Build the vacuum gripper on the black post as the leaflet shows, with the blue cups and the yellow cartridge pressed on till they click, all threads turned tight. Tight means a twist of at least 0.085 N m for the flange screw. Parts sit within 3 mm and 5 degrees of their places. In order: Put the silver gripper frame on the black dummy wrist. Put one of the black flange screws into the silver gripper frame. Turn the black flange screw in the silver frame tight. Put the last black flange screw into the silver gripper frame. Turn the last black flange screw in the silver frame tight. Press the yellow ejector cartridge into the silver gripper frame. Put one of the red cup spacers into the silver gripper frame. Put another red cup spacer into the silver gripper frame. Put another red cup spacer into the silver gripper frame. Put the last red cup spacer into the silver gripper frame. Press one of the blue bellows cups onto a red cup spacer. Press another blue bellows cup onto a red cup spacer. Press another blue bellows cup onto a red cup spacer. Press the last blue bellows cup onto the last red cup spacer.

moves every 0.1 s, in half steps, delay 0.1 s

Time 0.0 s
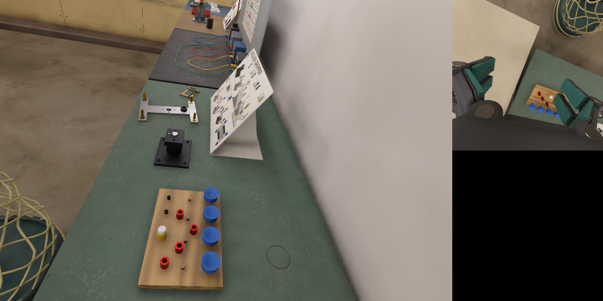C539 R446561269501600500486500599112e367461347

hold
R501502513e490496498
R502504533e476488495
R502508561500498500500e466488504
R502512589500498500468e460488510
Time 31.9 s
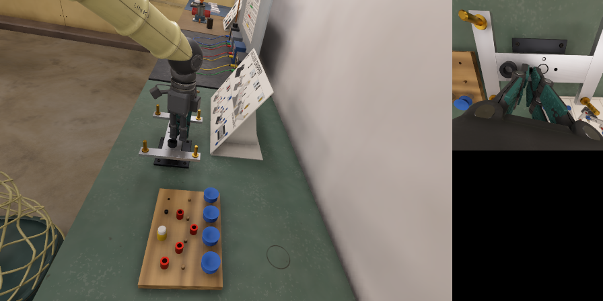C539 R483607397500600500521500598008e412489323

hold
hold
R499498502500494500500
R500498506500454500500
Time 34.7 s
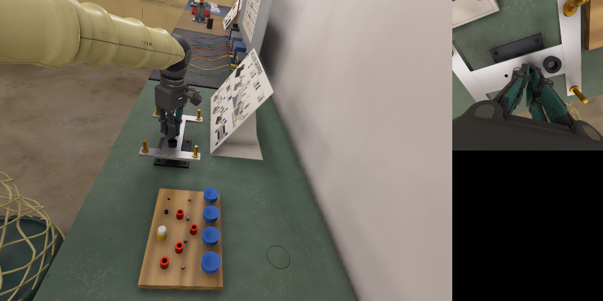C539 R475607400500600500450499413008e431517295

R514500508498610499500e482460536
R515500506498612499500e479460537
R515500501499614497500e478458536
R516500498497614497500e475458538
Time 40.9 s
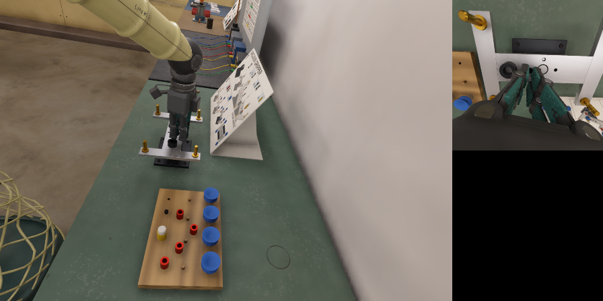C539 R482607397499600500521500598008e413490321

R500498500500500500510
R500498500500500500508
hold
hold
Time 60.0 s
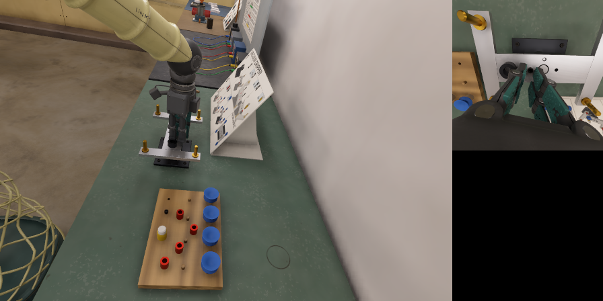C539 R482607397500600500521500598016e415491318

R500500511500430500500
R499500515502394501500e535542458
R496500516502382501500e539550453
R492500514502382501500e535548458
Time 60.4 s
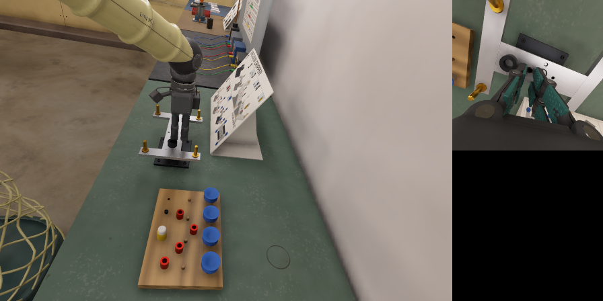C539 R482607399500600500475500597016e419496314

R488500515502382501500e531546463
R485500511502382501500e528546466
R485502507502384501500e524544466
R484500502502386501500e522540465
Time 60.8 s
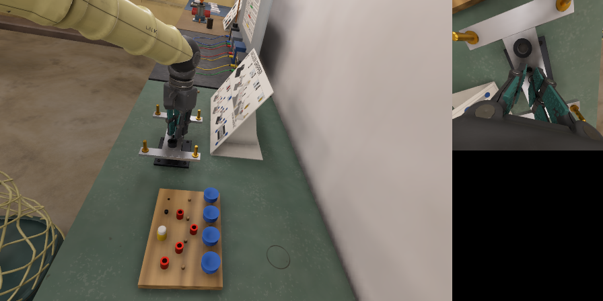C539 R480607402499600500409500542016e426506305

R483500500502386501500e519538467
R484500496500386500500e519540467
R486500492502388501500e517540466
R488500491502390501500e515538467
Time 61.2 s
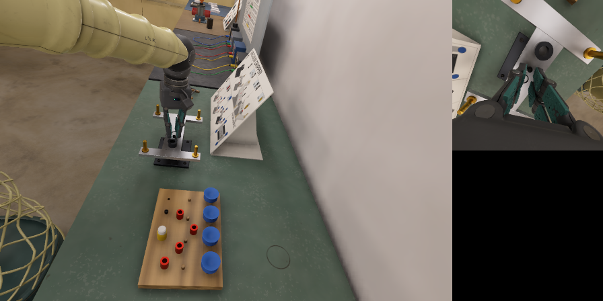C539 R477607402500600499409499459016e430515298

R489502489502392501500e514536469
R492500488502396501500e512536468
R497500490500430500500
R500502496500470500484
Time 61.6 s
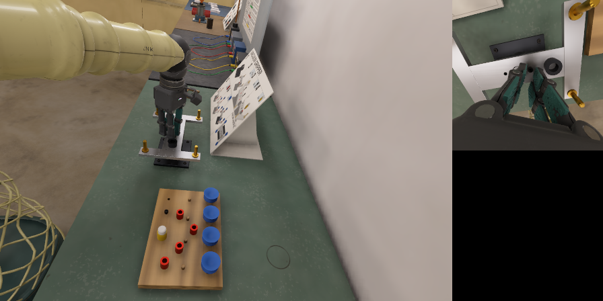C539 R475607400500600500467500406016e433523291

hold
hold
hold
R499500502500504500500
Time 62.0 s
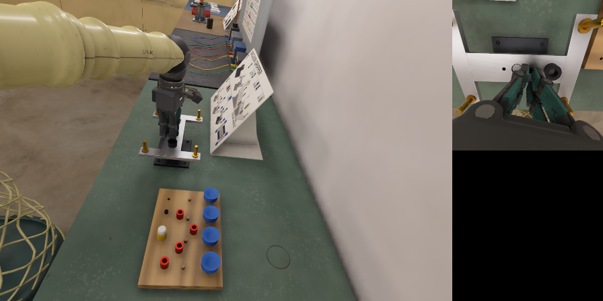C539 R475607399500600500480500402008e433524290

R500500506500538500500
R502500511500580500500e493476523
R506500513498602499500e489470528
R508500512498608499500e488466532
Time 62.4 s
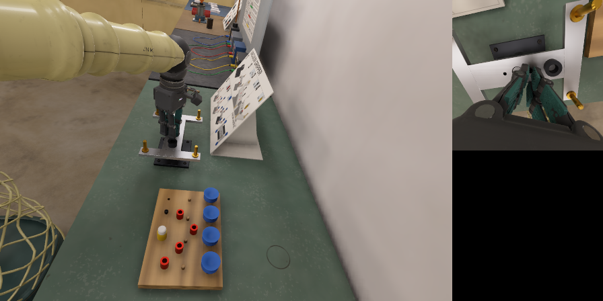C539 R475607400500600500452500412008e433521292

R511500511498612499500e485462533
R512500507498612499500e483460534
R513500505498614499500e481460533
R515500501498612499500e480460535
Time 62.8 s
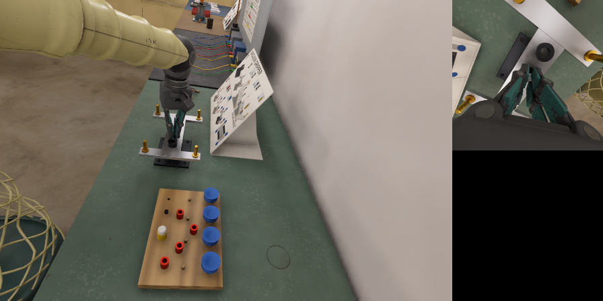C539 R478608402499600500403499476008e430514299

R514500497498614499500e478458536
R515500495496618499500e475456538
R512500492496618499500e472454539
R509500488496618499500e468452539
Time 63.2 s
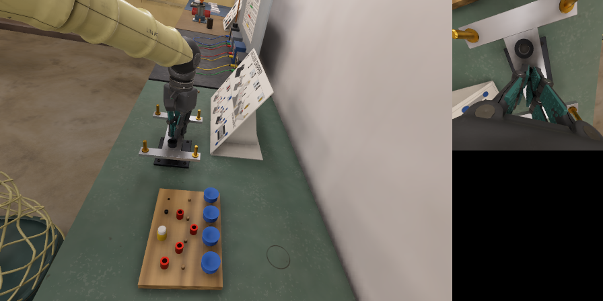C539 R481608401499600500418499558008e425505306

R508500486496618499500e465452542
R504500484496620499500e461452545
R501498485496606499500e464456544
R498498493496558499500
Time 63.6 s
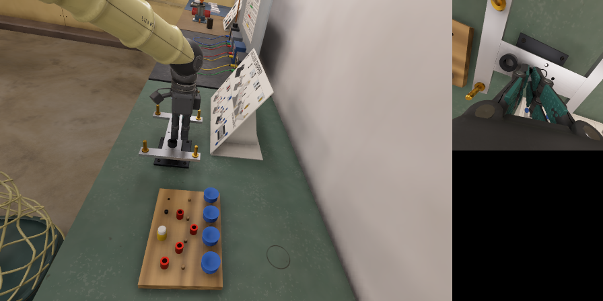C539 R483608398499600501495499600008e418495314

R499498497498518499500
hold
hold
R500498500500500500510
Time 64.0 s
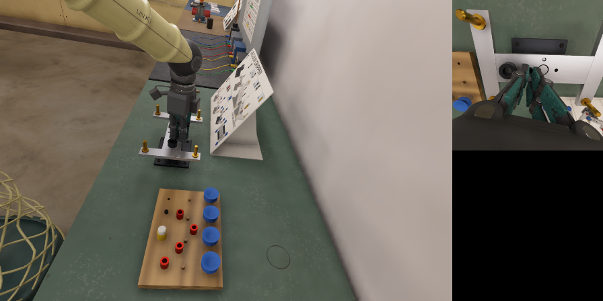C539 R482608397500600500521500598008e415492318

R500498500500500500508
hold
hold
R499500502500488500500
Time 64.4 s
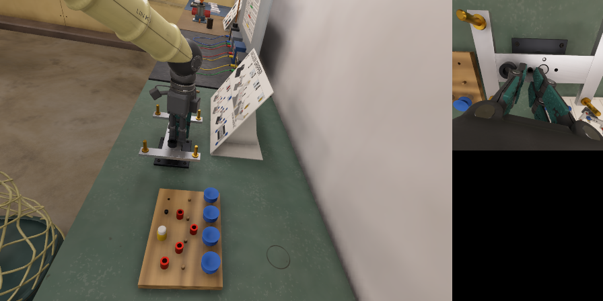C539 R482608397500600500521500598016e415492318

R499500508500454500500
R499498513500422500500e526532471
R499500513500408500500e531540465
R498500512502406501500e530538466
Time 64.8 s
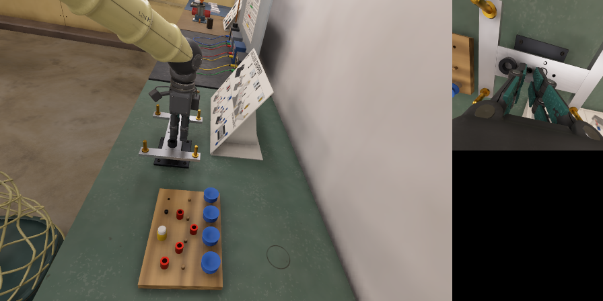C539 R482607399500600500489500599016e418495314

R493500512502408501500e529536470
R492500510500418500500e523532474
R494502504500454500500
R499502502500486500484
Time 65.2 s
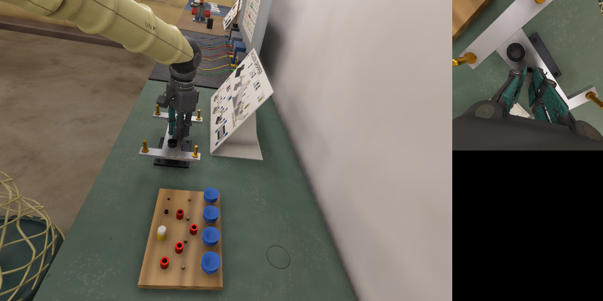C539 R481607401500600500430500571016e424503308

R499500502
hold
hold
R500500500500510500500
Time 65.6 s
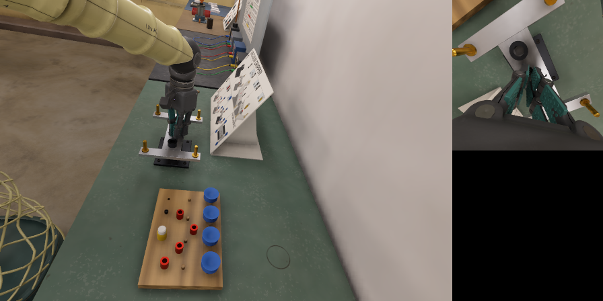C539 R481608401500600500426500567008e424504307

R503500497500542500500
R505500493500570500500
R505500491498582499500e478470524
R504500491498574499500
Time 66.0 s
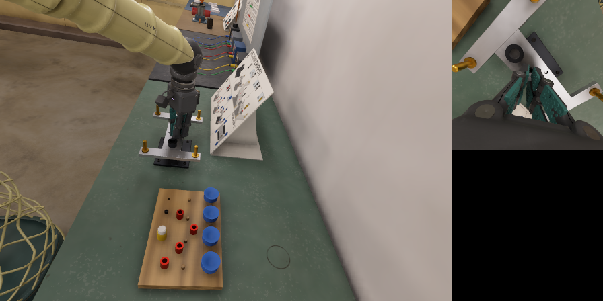C539 R482608401499600500441499581008e422500310

R500500494498544499500
hold
hold
R500500494500550500500
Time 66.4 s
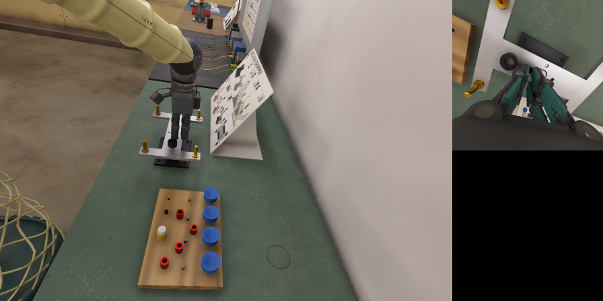C539 R482608399500600500479500598008e419497313

R499500487500592500500e472466534
R499500491498570499500e479474526
hold
hold
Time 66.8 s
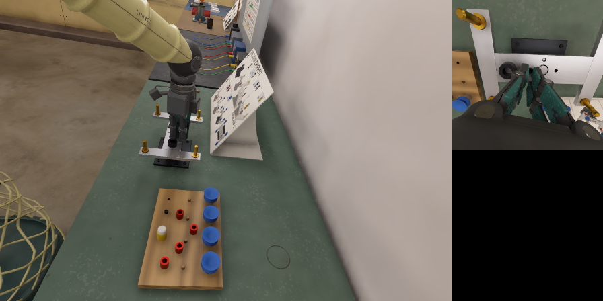C539 R482608397500600501522499597008e416492317

hold
R500498500500500500510
R500498500500500500507
hold
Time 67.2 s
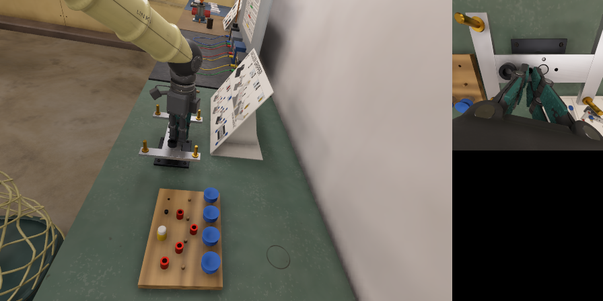C539 R482608397499600500524500597009e416492318

R500500500
R500500504500478500500
R501500509500442500500
R500498511500416500500e527534468
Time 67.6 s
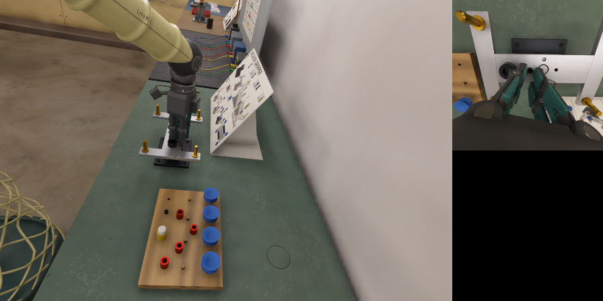C539 R482608398500600500518500598015e416492317

R498500512500408500500e530540462
R495500513502406501500e528538466
R493500512502408501500e525536469
R495500509502430501500e519528477
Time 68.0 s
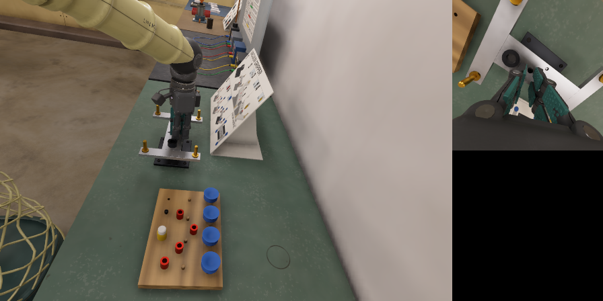C539 R482607400500600500453500588015e422500310

R497502503500464500500e509514488
R497502501500490500484
hold
hold
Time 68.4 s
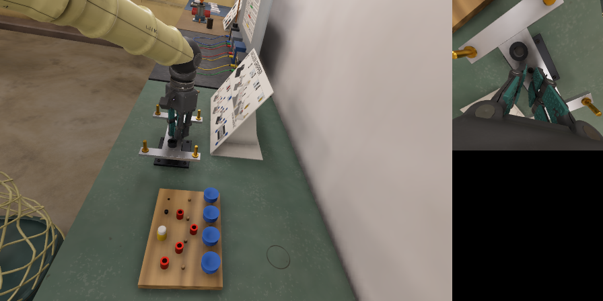C539 R481608401500600500427500568013e424504307

hold
R503498499500528500500
R507498492498576499500
R505498491498580499500e480470524
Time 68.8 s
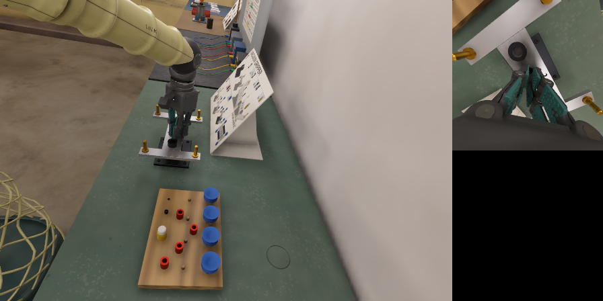C539 R482608401499600500433500574008e424503308

R502498494498544499500
hold
hold
R500498494498550499500
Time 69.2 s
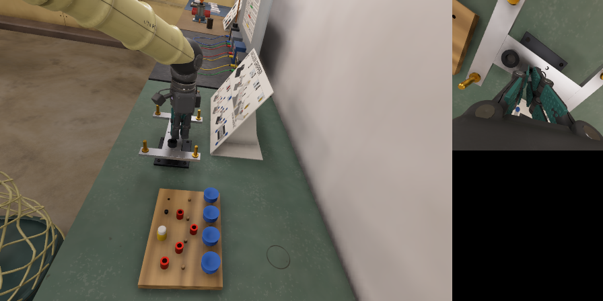C539 R482608400499600500465500594008e421499311

R501498487498592499500e470462534
R499498491498570499500
hold
hold
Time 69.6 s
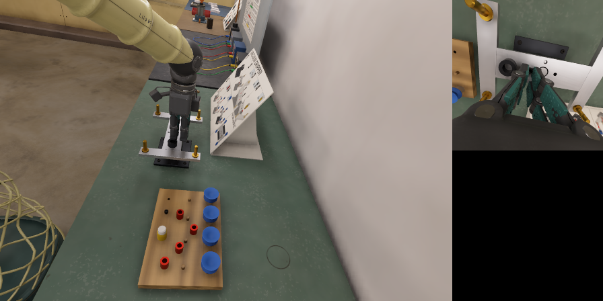C539 R482608398499600500507500600009e417494315

hold
R500498500501500498510
R500498500501500498507
R500500500500500500500
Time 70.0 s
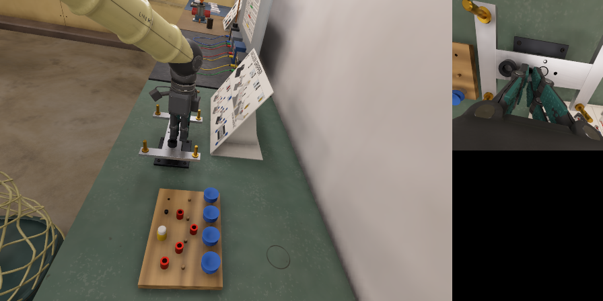C539 R482608398500600500509500600013e417494316

hold
R500492500
R500474500
R500462494500484500500
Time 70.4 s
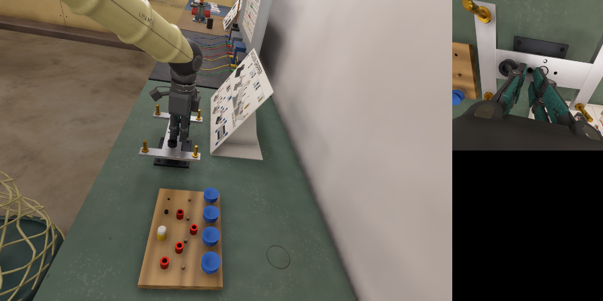C539 R483607398500600500509500600016e417493316

R499462485500456500500
R501468468500432500500e510514435
R501476451500422500500e512522417
R500486438502418501504e511526410
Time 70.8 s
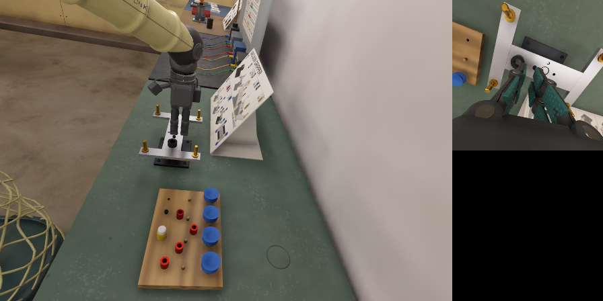C539 R482600394500600500480500598016e416493308

R499494431501418503500e507528409
R499500425499416502500e506532406
R500506421500416500500e504534405
R499510418500418500500e502538406
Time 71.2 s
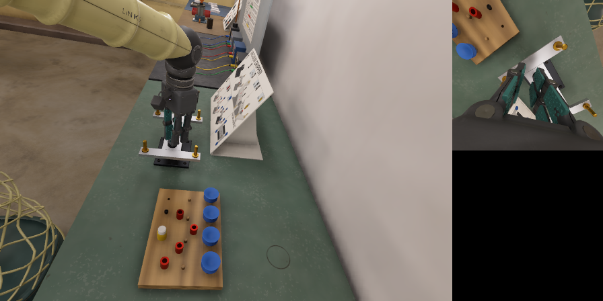C539 R482598380500600500426500567020e418499288

R500514416500418500500
R500518421500418500500
R500522421499418502500e495548419
R498528426499416502500e495552423
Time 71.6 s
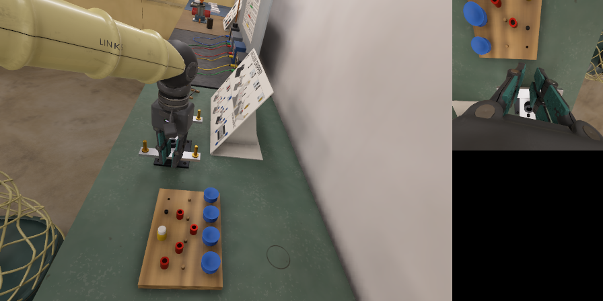C539 R482600362500600500401500512020e417507268

R499532429502416501500e493550429
R499534442500422500500e494546442
R499534459500430500500e499542457
R499532474500444500500
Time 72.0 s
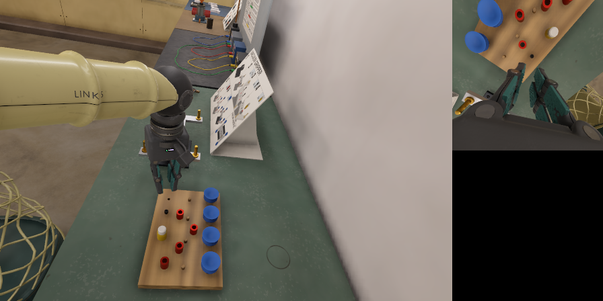C539 R482607347500600500412500452020e415518252

R499524487500460500500
R499512497500478500500
R499504502
R499502502500498500500
